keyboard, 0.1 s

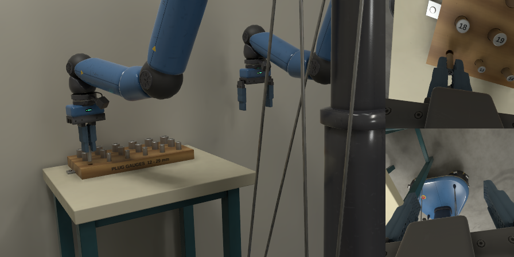R 200 217 1480, 0 100 0, 90 0 44, 94. L -307 276 1230, 0 100 0, 81 0 59, 11. Base. Camera 358, -1 19 98, 100 5 0

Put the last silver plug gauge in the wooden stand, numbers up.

L> f6 x11
